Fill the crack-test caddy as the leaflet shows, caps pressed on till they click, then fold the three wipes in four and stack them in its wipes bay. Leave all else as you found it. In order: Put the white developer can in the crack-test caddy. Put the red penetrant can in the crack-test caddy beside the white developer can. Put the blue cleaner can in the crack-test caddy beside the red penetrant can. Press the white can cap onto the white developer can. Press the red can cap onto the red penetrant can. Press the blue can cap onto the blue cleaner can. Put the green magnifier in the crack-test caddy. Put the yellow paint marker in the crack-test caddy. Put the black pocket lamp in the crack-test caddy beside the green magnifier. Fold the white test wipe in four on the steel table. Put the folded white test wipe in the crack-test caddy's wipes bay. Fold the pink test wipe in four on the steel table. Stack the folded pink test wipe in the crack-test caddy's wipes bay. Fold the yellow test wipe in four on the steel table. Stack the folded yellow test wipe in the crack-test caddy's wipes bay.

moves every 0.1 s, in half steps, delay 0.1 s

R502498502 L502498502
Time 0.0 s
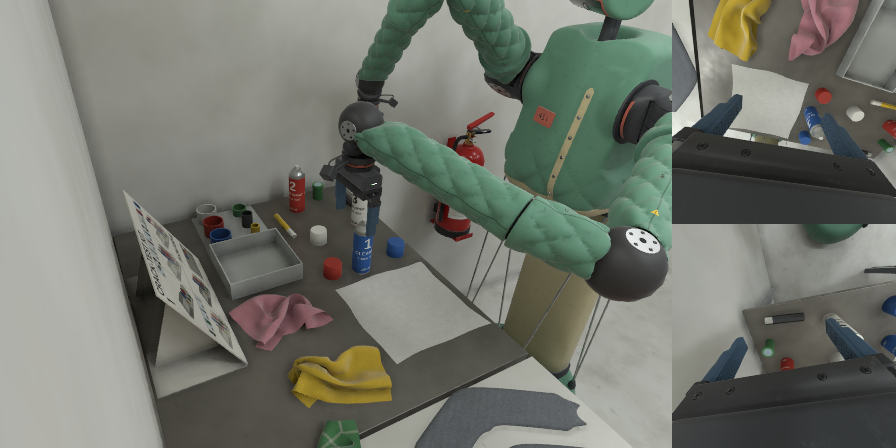C533 R526661615500600500551500414110e558521529 L511641470500600500449500586110e614611402

L515498501e505492495
L537498501500498500500e521476482
L565496499500496500500e539478470
L591498498500494500500e556498462
L604502498500494500500e564510461
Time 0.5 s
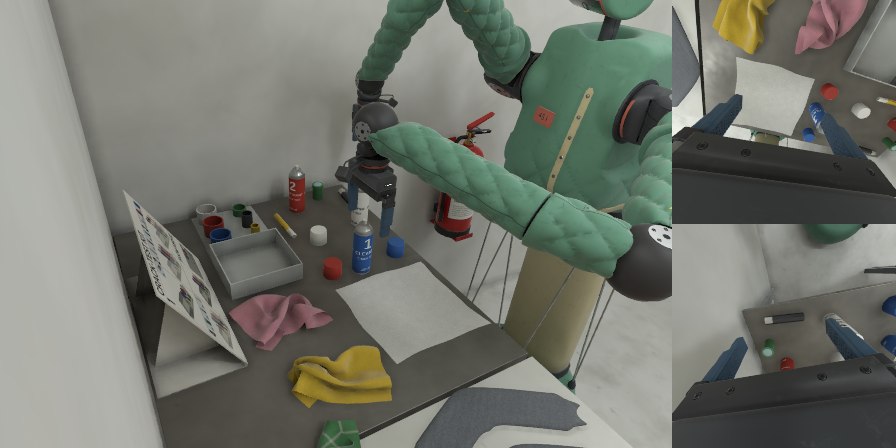C533 R526661615500600500551500414110e558521529 L523642470500600500447500585110e623606395

L607502497500492500500
L608502499500492498500
L606502499500494498500
L606502499502494498500
L606502499502492500500
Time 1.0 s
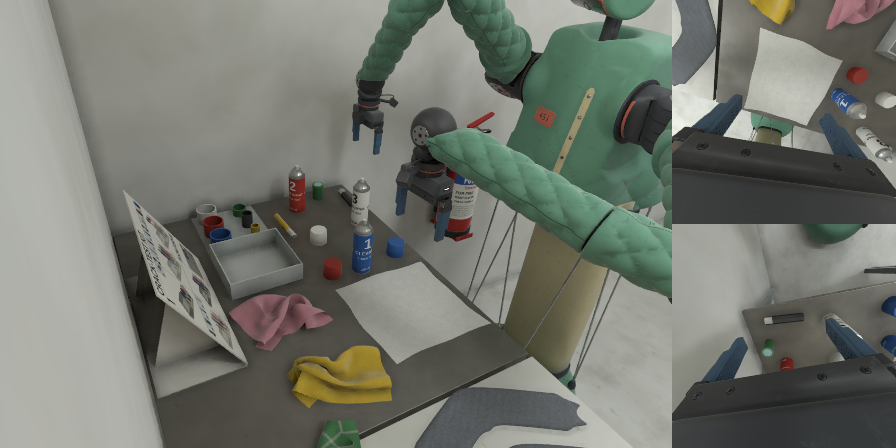C533 R526661615500600500551500414110e558521529 L551643469500600500442500581110e642608385

L608502501500492500500
L608502501500494498500
L606500499500494498500
L606502499500494498500
L592500500500494498500e572498482
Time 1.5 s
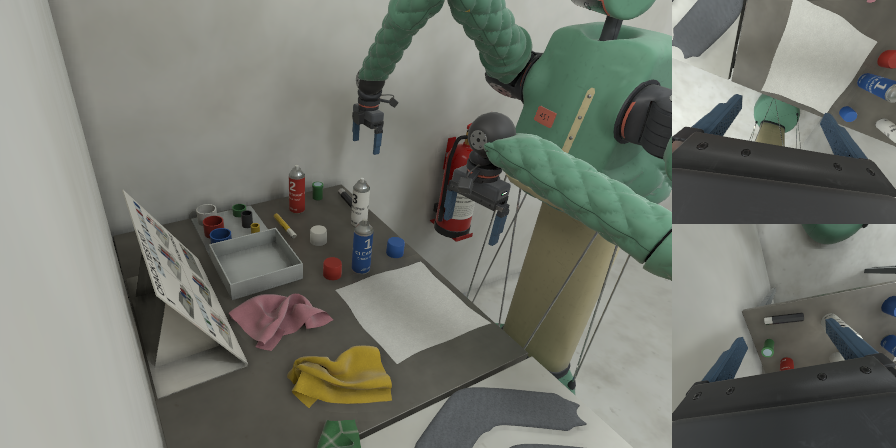C533 R526661615500600500551500414110e558521529 L579644468499600500437500578110e664609378

L572500502e557494487
L543498502500498500500e537498493
L519498502
hold
hold
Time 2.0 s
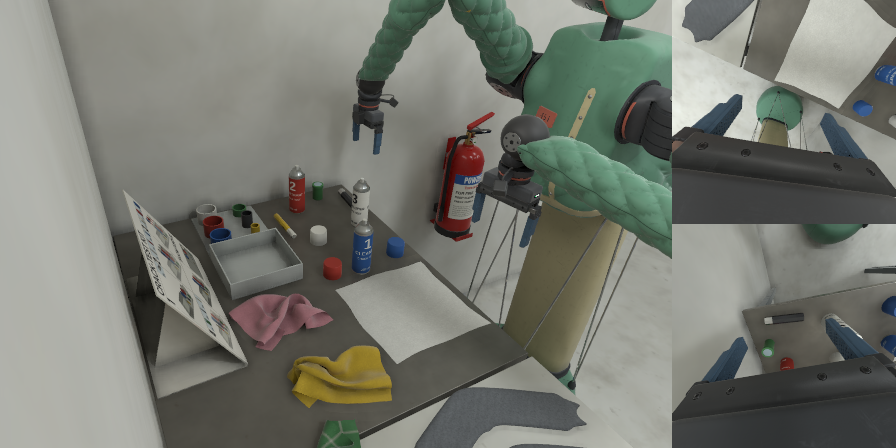C533 R526661615500600500551500414110e558521529 L589644468499600500435500576110e672608377

hold
hold
hold
L503494505
hold
hold
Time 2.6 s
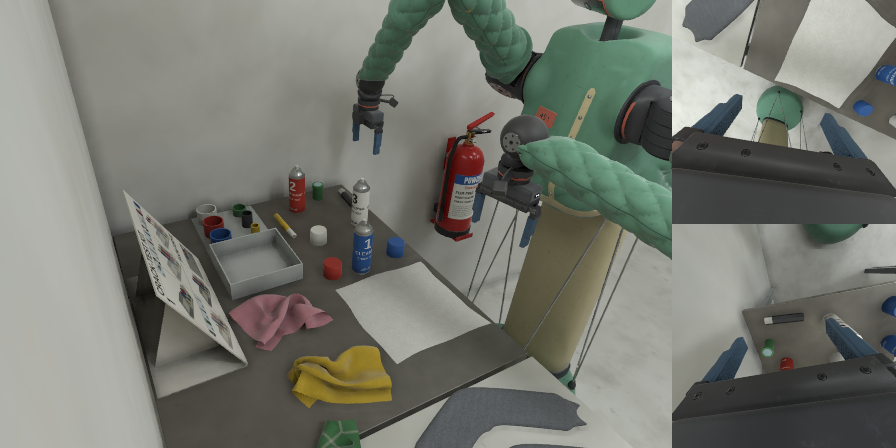C533 R526661615500600500551500414110e558521529 L590644468499600500435500576110e672608377

L499496504
hold
hold
R501492504e500502492 L503490504e500498500
R501478504e500488492 L503476504e500484500
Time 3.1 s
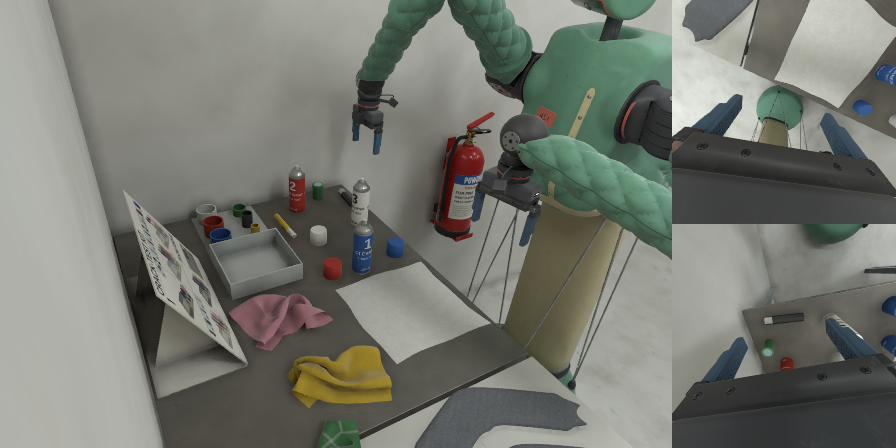C533 R526661615500600500551500414110e558521529 L589644468500600500435500576110e672607377

R501462504e502472491 L501460504e498468500
R501450504e506464491 L501448504e498460500
R503450504e506464489 L501448504e498460500
R503452504e504464489 L501450504e498460500
R500456502e502466491 L500454502e498462500
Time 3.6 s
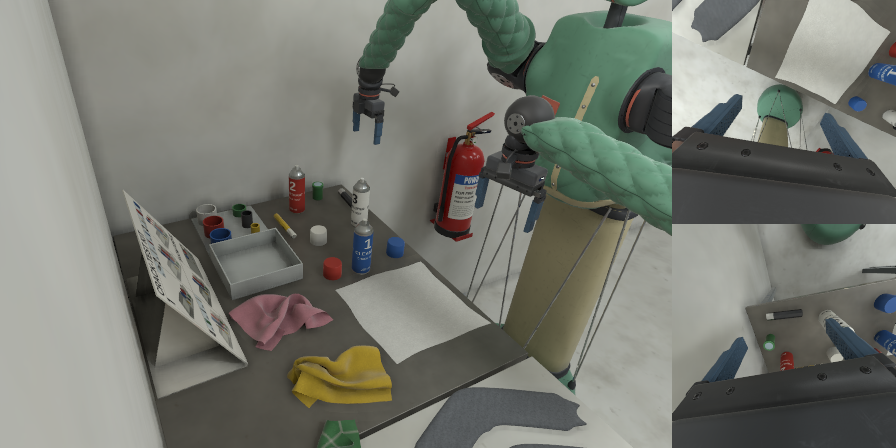C533 R526650615500600500551500414110e559509529 L590633468499600500435500576110e672596377

R498458502e500468492 L500458502e500464500
R501456504e500468490 L501456504e500462500
R501456504e500466490 L501454504e498460500
R501460504e498468492 L501456504e498464500
R501470504e491474494 L501468504e500468500
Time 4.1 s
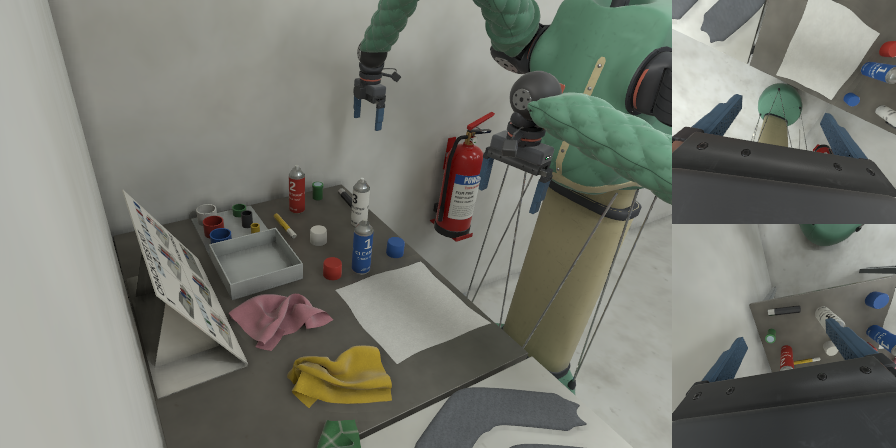C533 R526639615500600500551500414110e559498529 L589621468500600500435500576110e672585377

L501484504
hold
hold
hold
R503496504
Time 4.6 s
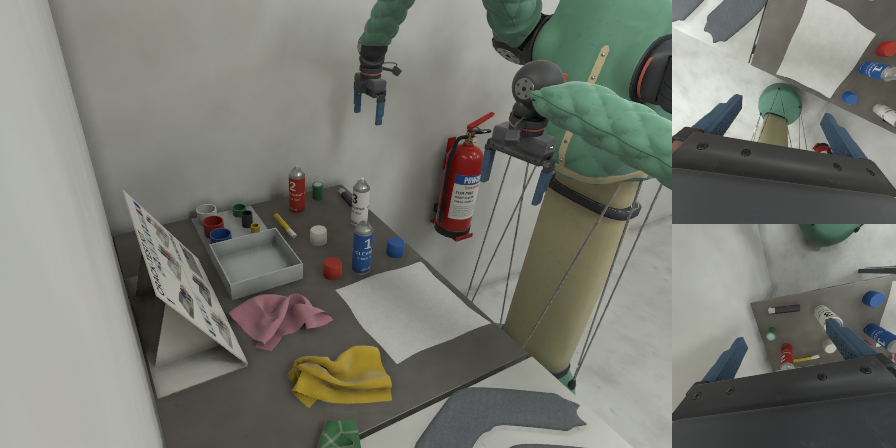C533 R526637615500600500551500414110e558496529 L589619468500600500435500576110e672583377

hold
B501504500
B504511500
B507519500
B510527500
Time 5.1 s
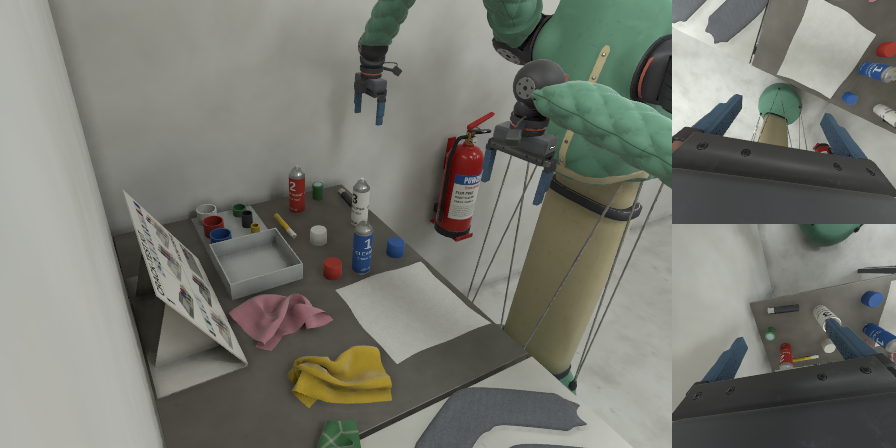C533 R526637613500600500551500414110e559496524 L590618466500600499435500576110e674583372

B512534500
L505500495502498500500 B514539500
B516545500
L503496504500500500500 B518549500
B519551500
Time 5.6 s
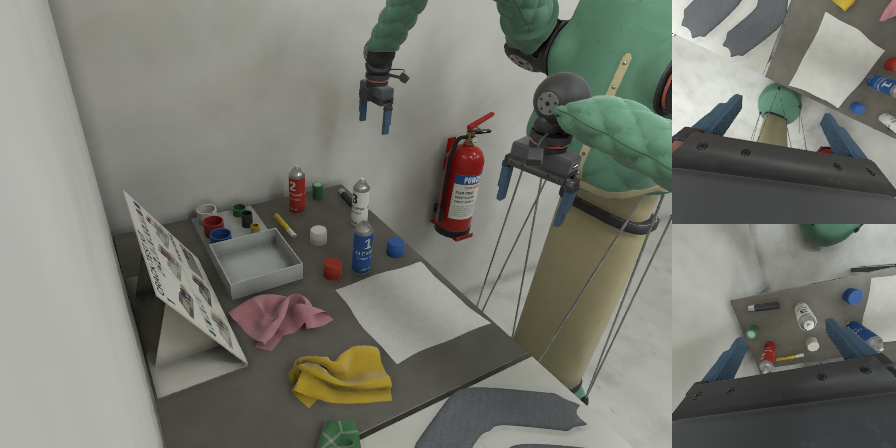C533 R530636591500600500551500414110e563496502 L594619444500600500435500576110e678583350

B519552500
B519553500
B518551500
B518549501
B516544500
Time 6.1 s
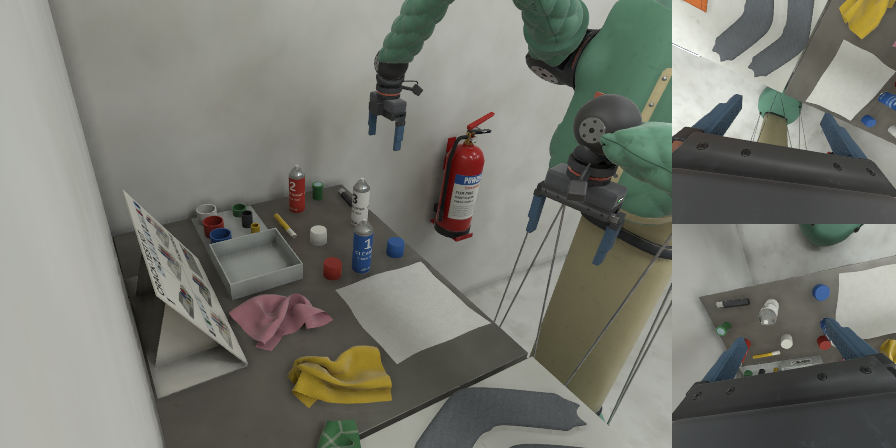C533 R536636562500600500551500414110e568496474 L599619415500600500435500576110e683583322

B514540500
B512534500
B510527500
B507517500
B504510500
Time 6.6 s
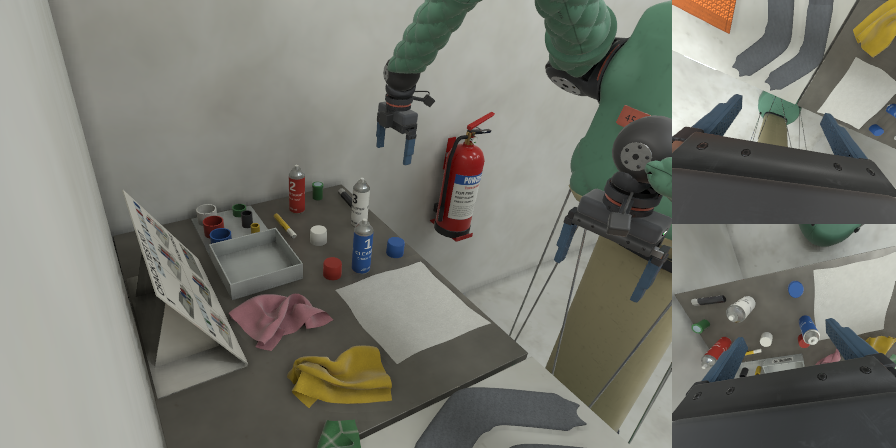C533 R539636544500600500551500414110e570496458 L603619397500600500435500576110e685583305

hold
hold
hold
hold
hold
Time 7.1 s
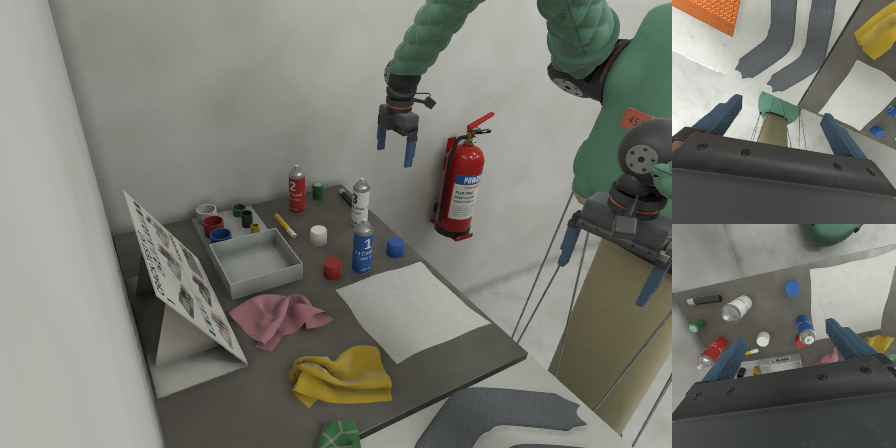C533 R539637543500600500551500414110e571496457 L603618396500600500435500576110e686583304

R499502504500508502500
R494508513500516502497
R489514525501524504500
R486516531501532506500
R486518531502536508500
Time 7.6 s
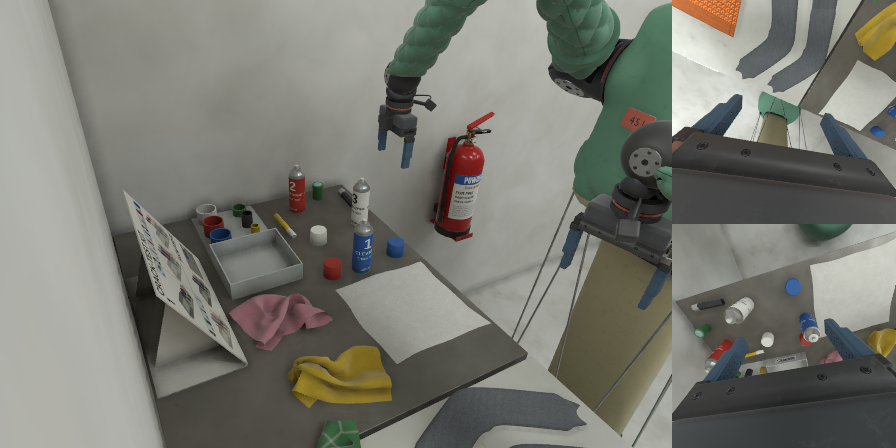C533 R538638545498600501539502408107e567499459 L603619395500600500435500576110e685583304

R487516529502534508496
R489516529501536506500e475520507
R487516529501536506500e473520509
R485516529502536508500e475522507
R487516529501534506495e477524507
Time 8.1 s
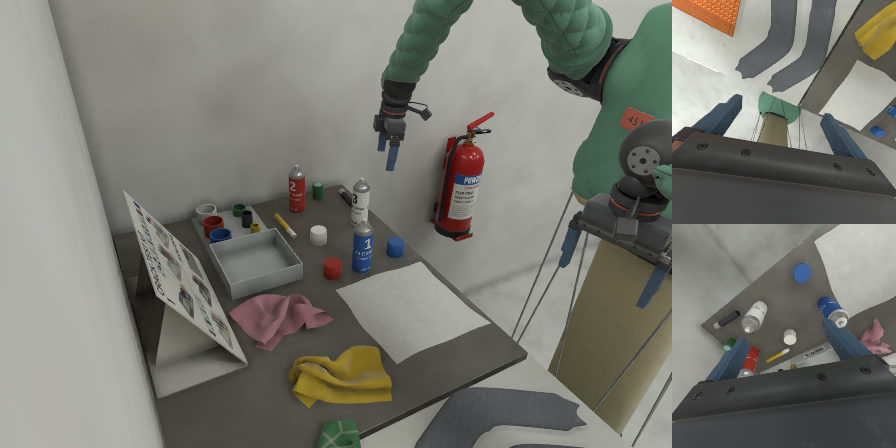C533 R534643552493600504507504400103e560503463 L603619396500600500435500576110e686583304

R487518529501536506500e477524507
R485518529503536505500e479522506
R486518531504536507500
R488516531502534508496
R490516531502536508500
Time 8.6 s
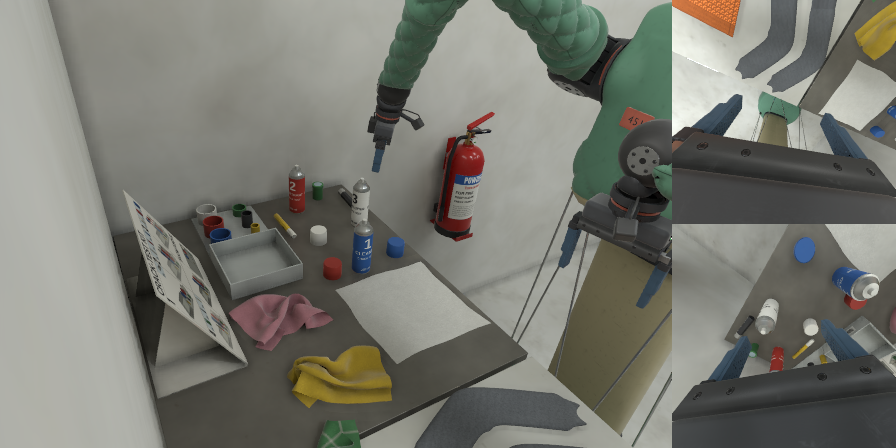C533 R530648559489599509474506404094e553507467 L603619396500600500435500576110e686583304

R487516529501536506500
R487518529501536506500
R486518531501536506496e478516514
R488518531504536507500e481514516
R489518529504534507500e481514516
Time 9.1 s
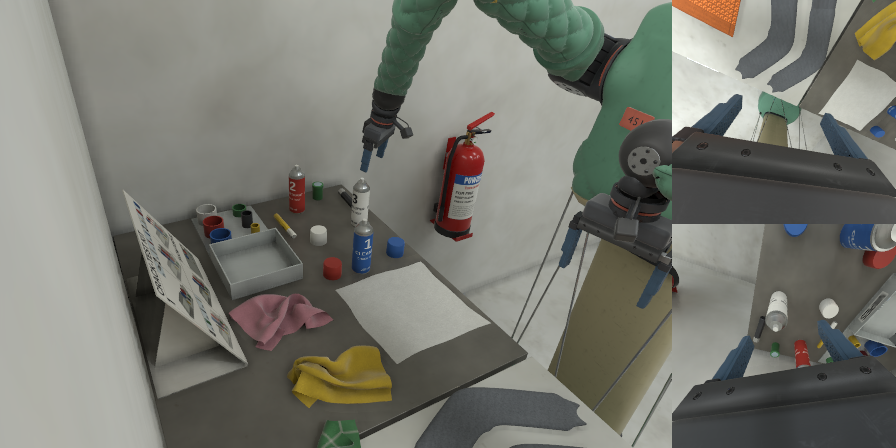C533 R526653566488598514444505418090e547511472 L603619396500600500435500576110e686583304

R489518529502534508500e481514516
R487518529501534506496e480514520
R489518529501536506500
R491520526501536506500 L501496504
R492526522501532506500
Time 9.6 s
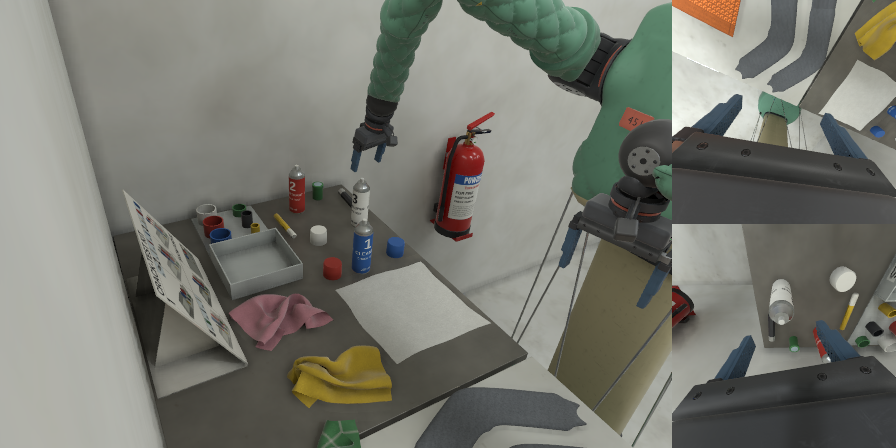C533 R523658573488597520420502440086e542514478 L603619396500600500435500576110e686583304

R492532522501528506500
R495546517501516504500
R496560513500504502497
R499570506500500500497
R501568504
